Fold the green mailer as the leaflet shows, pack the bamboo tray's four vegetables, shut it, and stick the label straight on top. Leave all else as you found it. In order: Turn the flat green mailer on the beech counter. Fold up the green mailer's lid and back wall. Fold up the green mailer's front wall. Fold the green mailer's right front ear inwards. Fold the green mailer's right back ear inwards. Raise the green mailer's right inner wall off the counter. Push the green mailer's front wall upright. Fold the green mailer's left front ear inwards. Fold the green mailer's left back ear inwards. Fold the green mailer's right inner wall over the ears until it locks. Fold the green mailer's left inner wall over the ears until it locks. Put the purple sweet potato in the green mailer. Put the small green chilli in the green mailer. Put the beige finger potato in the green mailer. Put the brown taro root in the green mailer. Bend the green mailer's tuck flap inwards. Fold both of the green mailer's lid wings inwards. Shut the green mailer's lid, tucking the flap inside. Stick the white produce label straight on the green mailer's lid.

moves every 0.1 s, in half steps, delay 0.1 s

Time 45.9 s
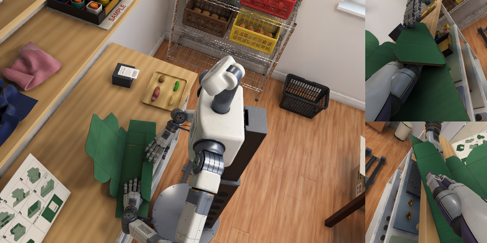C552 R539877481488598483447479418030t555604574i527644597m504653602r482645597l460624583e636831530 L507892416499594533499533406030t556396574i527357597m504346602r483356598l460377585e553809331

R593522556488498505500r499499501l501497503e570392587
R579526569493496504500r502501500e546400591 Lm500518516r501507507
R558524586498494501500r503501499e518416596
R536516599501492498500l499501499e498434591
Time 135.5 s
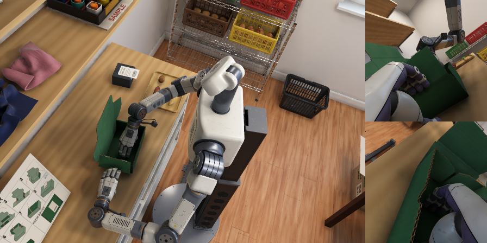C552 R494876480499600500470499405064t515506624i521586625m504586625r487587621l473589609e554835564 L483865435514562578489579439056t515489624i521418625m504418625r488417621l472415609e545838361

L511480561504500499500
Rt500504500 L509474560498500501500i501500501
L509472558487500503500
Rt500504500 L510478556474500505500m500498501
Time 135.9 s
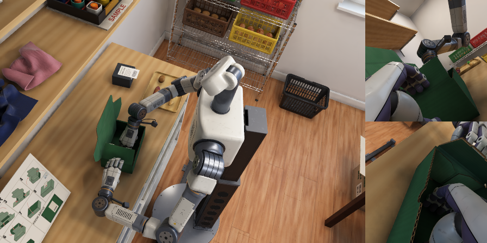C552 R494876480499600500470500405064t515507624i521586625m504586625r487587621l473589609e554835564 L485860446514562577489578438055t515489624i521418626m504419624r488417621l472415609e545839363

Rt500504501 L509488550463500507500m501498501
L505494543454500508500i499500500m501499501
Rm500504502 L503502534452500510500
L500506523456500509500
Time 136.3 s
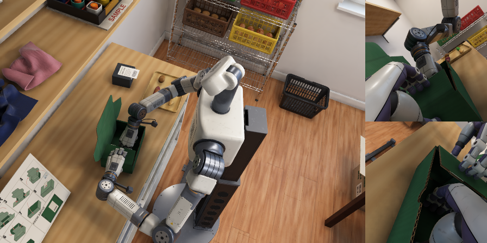C552 R494876480499600500470500405064t515507625i521587625m504586625r487587621l473589609e554835564 L487859454510582556485557419057t515490624i521418626m505417625r488417621l472415609e540835360

L500506515474500505500
Ri500499500 Lt500498500
Rt500505500m500505501 Lt500499500
Rm500506501 Lt500494500i500502500m499501500r500505500l500505500
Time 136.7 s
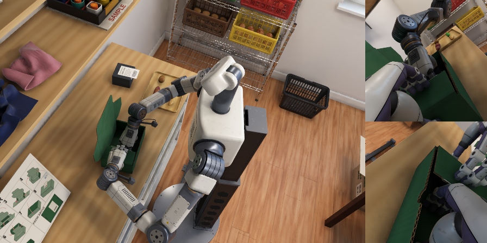C552 R494876480499600500470500405064t515507625i521587625m504585625r487587621l473589609e554835564 L487860455508588546484547413059t515491624i521418626m505417626r488417621l472415609e537833360

L498502501500500500500t500491500i500503500m499502500
L498504501496500501500
L499506504487500501500r500502500e485488494
L499508504481500503500l500501500
L499510504476500504500
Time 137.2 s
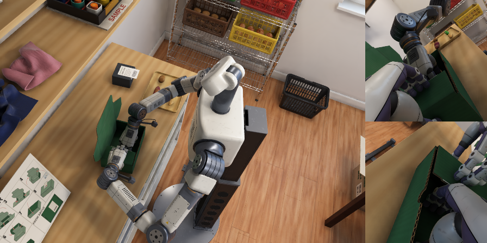C552 R494876480499600500470500405064t515507625i521587625m504586625r487587621l473589609e554835564 L487860455507591541484542411057t515490624i521419626m504417625r488422621l472420609e534831359

L498514501474500503500t500491500i500503500m500503500r500501500l500501500
Rt500504499i500499500 L498516499474500503500t500491499r500502500l500502500
L498518499474500503500t500491499i500503499m500502500
L498516499472500503500
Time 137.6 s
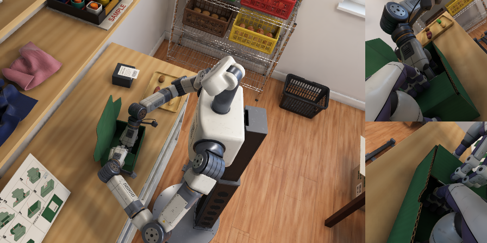C552 R494876480499600500470500405064t515508624i521587625m504586625r487587621l473589609e554835564 L487861454504596526483527405051t515487624i521422626m504420625r488424621l473422609e530829359

L497514497473502501500
L497512495476502498500
Rt500502501m500506502 L497510495480502490500t500494500i500503500m500504500r500503500l500503500
L499510498483502485500i500504500m500505500
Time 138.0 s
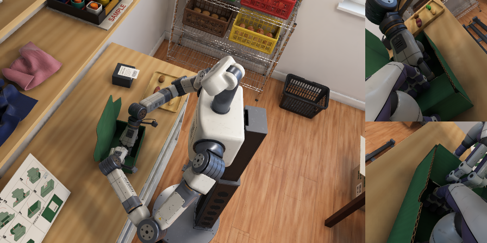C552 R494876480499600499470499405062t515509624i521586625m504586625r487587621l473589609e554835564 L487863453504599510483511402046t515482624i521423625m504420625r488424621l473422609e525827361

L501512498484502481500r500503500l500503500
Rt500501500 L502518501485500477500t501495499r500501500l500502500
L502524499486500475500
Rt500500501 L501524498492500477500
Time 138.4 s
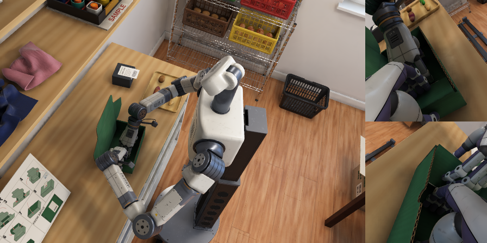C552 R494876480499600500470499405062t515509624i521586625m504586625r487587621l473589609e554835564 L488866453517599500483503401038t515478624i521426625m504424625r488426622l473426609e521826366

L501522498495500480500t500496500i500503500m500503500l500503500
L502520499501500482500
Rt500499500m500507501 L501514498501500488500i500503500l500503500
Lt500496500i500503500m500502500r500501500l500503500
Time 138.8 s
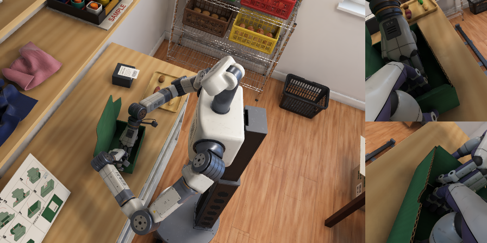C552 R494876480499600500470500405062t515509625i521586625m504585626r487587621l473589609e554835564 L489869452530596498483503401032t515475624i521429625m504428625r488426622l473429609e520827369

Rt500498499 Lt500495499i500503500m500502500
Rm499508500 L499504502t500494499i500504500m500503500l500502500
Lt501492498i500504499m500504500r500501500l500502500
Rt500498500 Lt501491498i500505499r500501500
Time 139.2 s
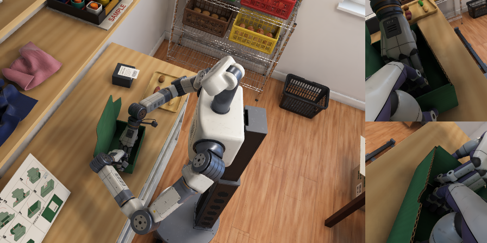C552 R494876480499600500470500405062t515508624i521586625m504586625r487587621l473589609e554835564 L489869452530595498483503401028t515474623i521432625m504430625r488427621l473431609e520827369

Rm500508501 Lt501489498i500505499m500504500r500502500l500502500
Rt500498500 Lt501488497
L500504500499500498500t501487497i500505499m501504499r500502500
Rt500497500i500501500 L499508498t501485497i500506499m501505499r500502500l500502500
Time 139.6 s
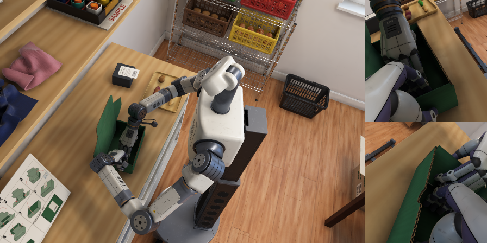C552 R494876480499600500470500405063t515508624i521586625m504587625r487587621l473589609e554835564 L489870452530595498483503401025t516473623i521434625m504431625r488429621l473433609e520827369

L499510496499500496500t501485496i500507498
L499514496501500496500t501484495i500508498m500506498r500502500l500501500
L499516496503498497500t501484495i500509498m500507498r500503499l500501500
L500518494507498498500i500509498
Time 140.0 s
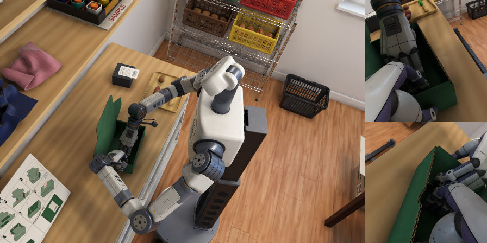C552 R494876480499600500470500405064t515508624i521586625m504588625r487587621l473589609e554835564 L489870451532595498484504401021t516469623i521434625m504432625r488430622l473434609e520827369

Rm500505501 L500520494509496498500t500484495i499509497r500503499l500502500
Ri499501500 L500520494509496498500t500484495i499509497m500506498r500502500
Rm500504502 L500520494509496498500t500484495i499510497l500502500
Rt501496501 L499518496507498498500t500484495m500505499r500501500l500502500
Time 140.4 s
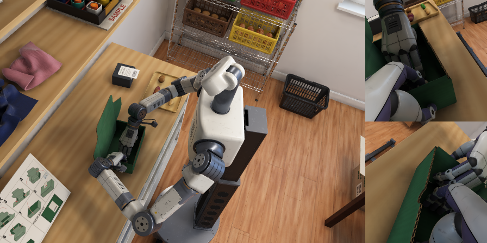C552 R494876480499600500470500405064t515508624i521586625m504588625r487587621l473589609e554835564 L489872450533594504486509401014t517465622i521437624m504435624r488433621l473435609e523829367

L500518500507498498500t500484495i500510498m500505499r500502500l500503499
Ri501500500m501504501 L499516502t500484494i500511497m500505499
Rt501497500 Lt500483494i500511497m500505499r500502500l500503500
L501516504499500502500t500482493r500502500l500502500
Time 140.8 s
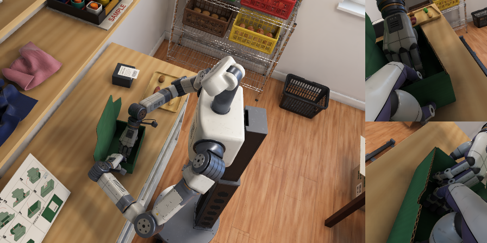C552 R494876480499600500470500405064t515507625i521587625m504587626r487587621l473589609e554835564 L488873450534594508487513402009t517463621i521439624m504438624r488435621l473437609e524829367

Lt500481493i499511497r500502500
Rt501497499m500504501 L503516505499500502500t501479491i499511496m500504498r500502500
Lt502478491i499511496r500502500
Lt502478490i499512495r500502500
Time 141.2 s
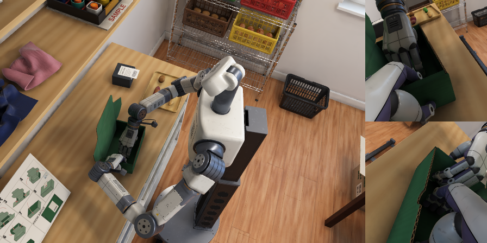C552 R494876480499600500470500405065t515507624i521586625m504587625r487587621l473589609e554835564 L488873450533594508486513402007t517462621i521441624m504439623r488438621l473438609e524829367

Lt502477490m500504499r500503499
Rm501503501 Lt502477489i500512495
Lt502476488i500513495r500503499
Rt500499500 Lt502475488m501504498
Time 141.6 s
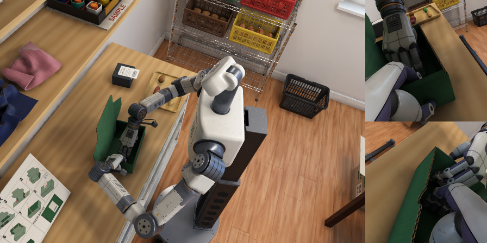C552 R494876480499600500470499405066t515506624i521586625m504587625r487587621l473589609e554835564 L488873449533594508486513402005t517461621i521441623m504440623r488439620l473438609e524829367

Lt502475488i499513495m501504498
Rt500500501 Lt502474487i499514494m500504498
L502514509m500504498r500502500
Rt500501500 L502518509t503473486m500505498
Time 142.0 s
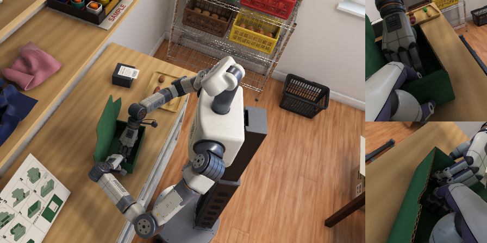C552 R494876480499600500470499405066t515506624i521586625m504587625r487587621l473589609e554835564 L488873449533594508486513402003t517460620i520442623m504441623r488441620l473439609e524829367

Rt500501500 L502524509501498498500t503472485i500515494r500503499
L502532509499498496500
L502538509500498494500r501503499
Rt500501500 L502542509498498491500
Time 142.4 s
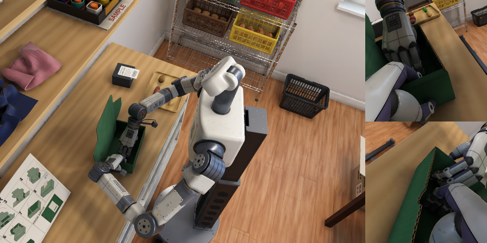C552 R494876480499600500470500405066t515506624i521587625m504588625r487587621l473589609e554835564 L488873449533594508486513402003t518460620i522442623m504441622r487441620l473439609e523829367

Rm500501501 L502546509497498489500
Rt502502500 L502548509496496484500
Rm500500501 L502548509495496482500
L500546508495496480500
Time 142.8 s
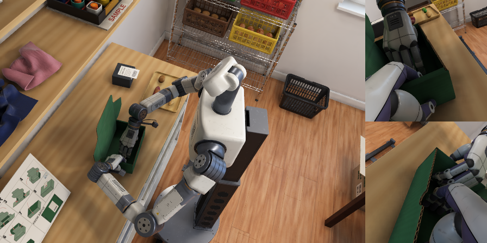C552 R495876480498600500470499405066t514507624i521587625m504588625r487587621l473589609e554835564 L488874450535594508486514402003t519460620i522443623m504442622r488442620l473439609e523829369

Rm501499501
hold
Rt503502500m501498501
hold
R497514505501498496500m501497501 L502542507t501473486i498513494
R492512506501486496500t503502501 L502528507496494491500t500479490i498510496m500502499r500501500
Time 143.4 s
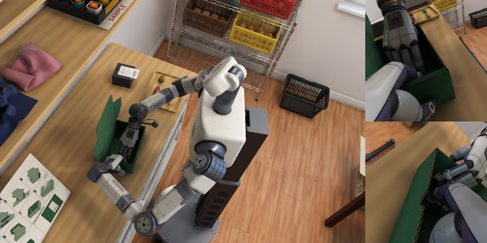C552 R495876480498600500470499405065t515507624i521587625m504588625r487587621l473589609e554835564 L488874450535593508485514402003t519460620i522443623m504442622r488442620l473439609e523830369

R486510507501474496500m502497501 L502514509498494499500t499483493i499508497m500501500
R474510505501474496500m502497501 L490510508500492500500t499485495i500506498m500499500r500501500
R462510502t497501500 L474510503t498487496i500505498
R449510497501492498500t496502500 L455510498499492496500t498489497
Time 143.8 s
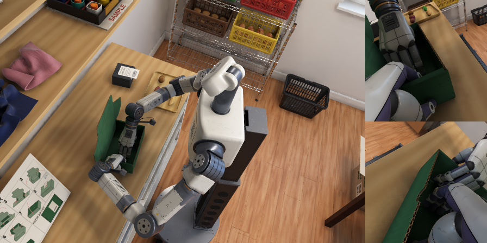C552 R492876480500600500483500401063t519507625i521587625m506584626r487587621l473589609e548833562 L487874450532594508487513402004t520460620i521441624m504440623r488441621l473439609e523830368

R438510492501494498500t496502500 L440510492499492496500t498491497
R426510488501494498500m499503501 L427510487501492498500t498493497
R421510485501494498500t496502500m499504501 L422510483501492498500t498490497i499510498m500505500l499500500
R419510484502494501500m498505501 L420510483501490498500
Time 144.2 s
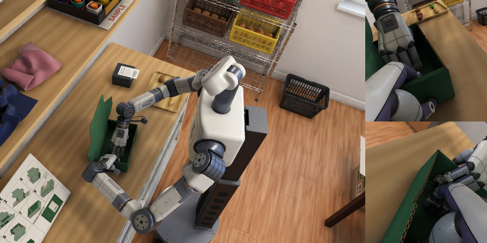C552 R480876478500600500487500401062t516507625i521587625m505582625r487587621l473589609e539832556 L477874449533594509490513401005t520459621i521440624m504439623r488440621l473439609e518828372

R419510486502494501500t497502499m498506500 L422510483499490498500t498491497i499509497m500504499
R421510487500494500500t498501499m499507500 L426510484499492498500t498490497i500509497
R426510488501494498500m499507501 L429512485500492500500t498490496l501500500
R437510489500494500500t499500500m499507501 L439512488500494500500
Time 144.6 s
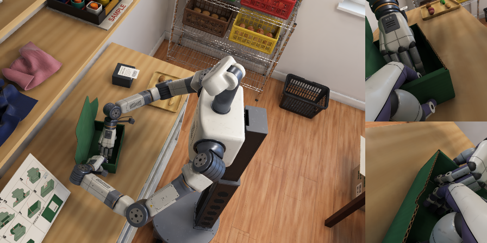C552 R466876476500600500491500400062t514508624i521586625m504585625r487587621l473589609e528829547 L464874446533594511495513401004t519460622i521441625m504441624r488441621l472439609e512824378

R449510490 L451510489500494500500i499509497
R469510494t501499500 L467510493
R484510498
Rm500505501
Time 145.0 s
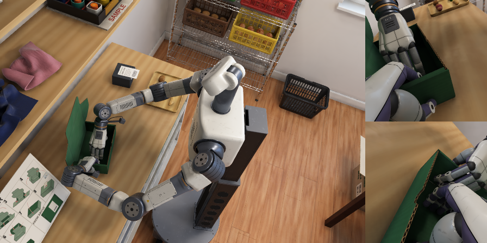C552 R458876474500600500493500400063t514508624i521587625m504587625r487587621l473589609e524828542 L457874444533594512497513401004t519460621i521441625m504441624r488441621l473438609e508822381

hold
Rt501498500 Lr500501500l499499500
Rt501498501 L492504498498498501500t499494498i500505498m500502499
R496508499 L491486502494500507500t500499500i500501500m500501500r500501500l500501500
R496496499 L491470504493500512500t500502500i500498500m500498500r500498500l501499500e496486476
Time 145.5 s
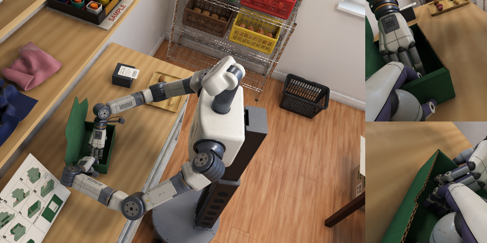C552 R458876474499600500493499400064t515508624i521587625m504587625r487587621l473589609e524827542 L457874444532594511497512401005t519460622i521440625m504440624r488440622l473437609e509822381

R498474499m500503501 L490454506491502518500t500504500i500496500m500496500r500496500l501496500
R499444502 L492440506491502525500t499510500i500490500m500490500r500490500l500490500
R495418503m500498500 L492422506492502531500t498521502i500483501m500483501r500486500l499482501
R490408508t500501499m500496499 L495416495499500533500t497519502r500488500
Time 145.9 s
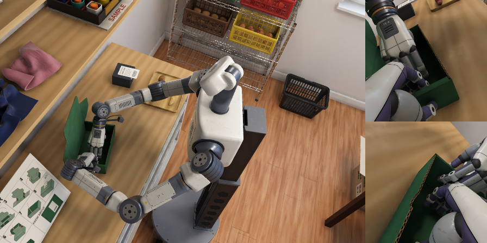C552 R457869474500600500493500400067t515507625i521587625m504591626r487587621l473589609e522825544 L454864445519598504494505400020t519468622i521433625m504433624r488434622l473431609e508818374

R484400512m500496499 L499422473513498530500m500491501r500489500
R488408530501502498500 L507442444528498520500t498506501i500497500m500495501
R503428557501504498500 L515466421542500507500m500498500
R518454586501508498500 L520482412548500498500i500499500
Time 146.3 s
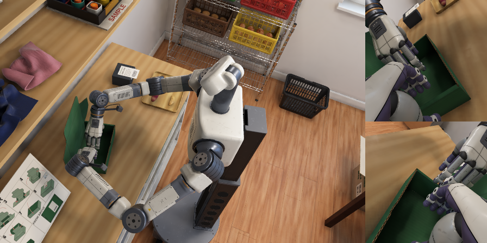C552 R455851478500600500492500400064t515508624i521587625m504587625r487587621l473589609e519819549 L454850439501599514494514401049t516485624i521422626m504421626r488421622l473419610e516818361

R529476601500510500500 L521492415549500497500
R532486606500510500500 L516494432540500496500
R533490602500510500500 L508500461523500498500
R526492581501508498500
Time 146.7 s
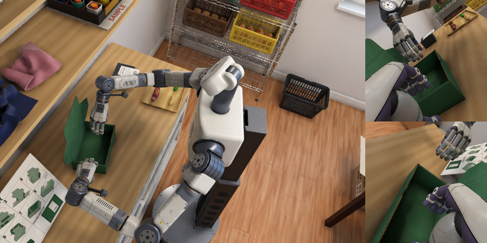C552 R460846497500600500486500401064t515508624i521587625m504587625r487587621l473589609e529818564 L458848425502591542494542410050t515486625i521421626m504420625r488420621l473419610e526821353

R512496547
hold
hold
hold
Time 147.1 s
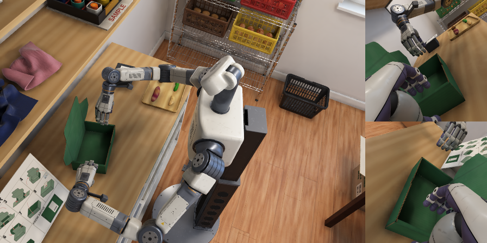C552 R462845506500600500483500401064t515508624i521587625m504587625r487587621l473589609e532817567 L458848425502590544494544410050t515486625i521421626m504420625r488420621l473419610e527821354

L500500500
hold
L501500502
hold
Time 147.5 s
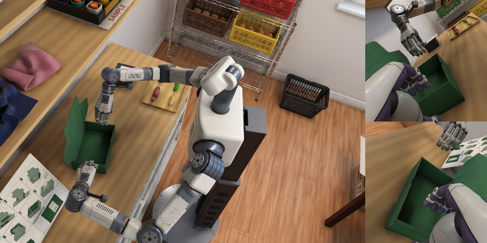C552 R462845506500600500483500401064t515508624i521587625m504587625r487587621l473589609e532817567 L458848424502590544494544410050t515486625i521421626m504420625r488420621l473419610e526821354

L502500501
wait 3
Rt500499500
Rt500496501i500505501m500502500r500495500l499500500
Rt500489501i501512501m501509501r501474491l502484501
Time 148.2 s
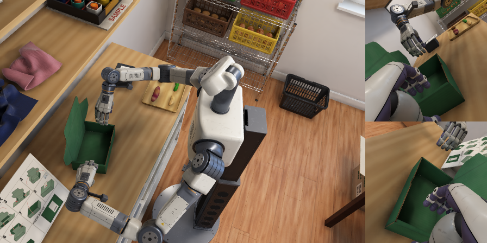C552 R462845506500600500483500401064t515507624i521587625m504587625r487587621l473589609e532817567 L458848425502590544494544410050t515486625i521421626m504420625r488420621l473419610e527821353

Rt500484499i502513500m502515500r502456468l505459490
Rt500485498i502513498m502517500r502461451l506452466
Rr502480459l503469453
Rr501496479l501491464
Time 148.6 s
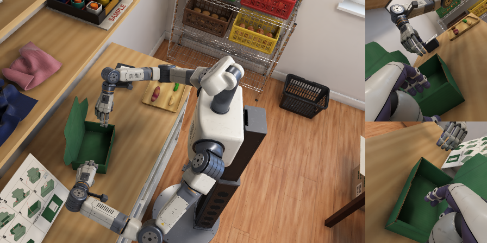C552 R462845506500600500483500401096t515490623i523603625m506603626r489541581l478541588e532817567 L458848425502590544494544410050t515486625i521421626m504420625r488420621l473419610e527821353

Rl500500482
Rr500501495l501500494
Rl501500497
Rr500500498
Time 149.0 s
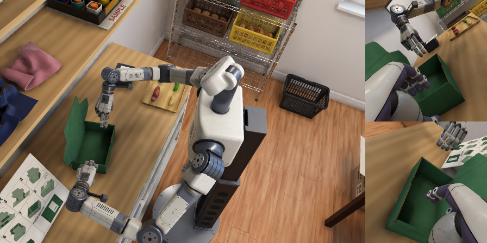C552 R462845505500600500483500401096t515488623i523605624m506606626r490540568l479538561e532817567 L458848425502590544494544410050t515486625i521421626m504420625r488420621l473419610e527821353

Rr500500499 Lt500501500i500498500
Lt500506501i500492501m500496501r500506498l500501500
Lt500516500i501486501m501487501r500526487l502516497
Lt500522499i502479499m502479501r501537468l505534484
Lt500520498i502481498m502478500r502531453l506540462
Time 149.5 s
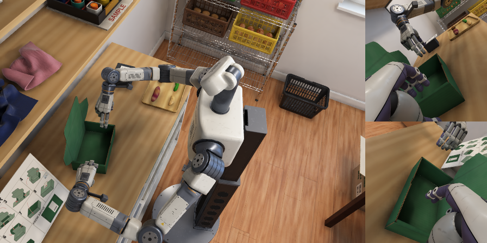C552 R462845506500600500483500401096t515488623i523605624m506606626r490540566l479539560e532817567 L458848425502590544494544410070t515496625i522410627m504412626r488438614l474429609e527821353

Lm502486499r502513461l503524457
Lr501503478l501508468
Lm500498499l501500488
Lr500500496l501500495
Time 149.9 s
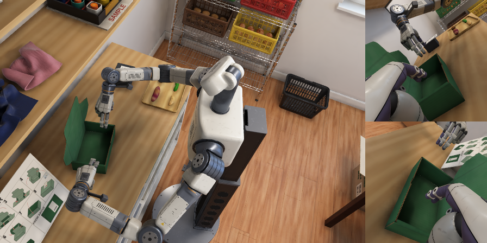C552 R462845506500600500483500401096t515488623i523605624m506606626r490540566l479539560e532817567 L458848425502590544494544410096t515512623i523394624m507394626r490460569l478461563e527821353

Lr500500498
hold
hold
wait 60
R522504525500516500500t500504501i500497501m500498500 Lt500496501i500503501m500503500
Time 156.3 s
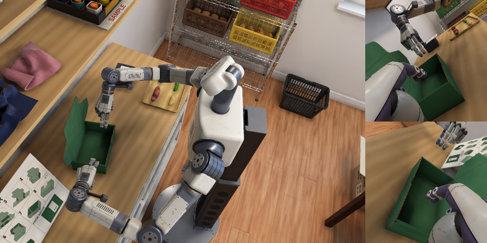C552 R462845506500600500483500401096t515488623i523605624m506606626r490540566l479539560e532817567 L458848425502590544494544410096t515512623i523394624m506394625r490460566l479461560e527821353

R544510551500534500500t500517502i500485501m500488500 Lt500484501i500515501m500512500
R564514579500548500500 L502500501m500512500
R572516588499554502500t500513501i500489500m500489500 Lt500488500i500512500m500512500
R575518593500558500500t500503500m500489500 Lt500489500i500511500m500512500
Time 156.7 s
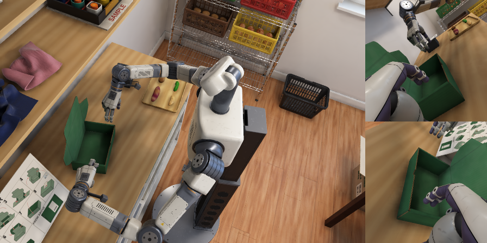C552 R472847518500600500456500410073t515504625i523590625m506594626r490540566l479539560e549816580 L458848425502590544494544410073t515496624i523410625m506406625r490460566l479461560e527821353

R575518591500558500500t500503500i500496500m500496500 Lt500486500i500512500m500512500
R575516591500558500500t500503500i500496500m500495500 Lt500486500i500511500m500512500
R575516591500558500500m500497500 Lt500489500i500511500m500512500
R570516585500554500500t500498500i501500500m501500500e599370556 Lt500498500i500505500m500511500
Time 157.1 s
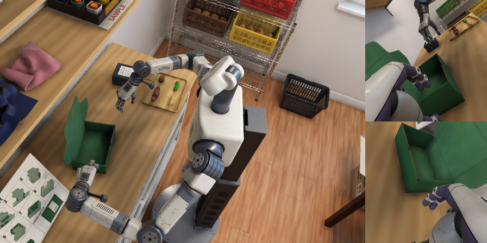C552 R487850536500600500425500434065t515507625i523586626m506587626r490540566l479539560e575803594 L458848425502590544494544410044t515481624i523423626m506421625r490460566l479461560e527821353

R564516579501550498500t500507500i500496500m500496499r500500499l500500499e561326550 Lt500498500i500505500m500505500
R557514571501546498500t500501500i500499500m500499500r500499500l500500499e517286536 Lt500501500i500501500m501500500
R555512566500544500500t500507500i500496500m500495500r500500499e486290513 Lt500492499i500505499m500502499r500499499l500500499
R555512565500542500500t500498499i500501500m500501500r500500501l500500501e493342496 Lt500497500i500501500m500502500r500499500
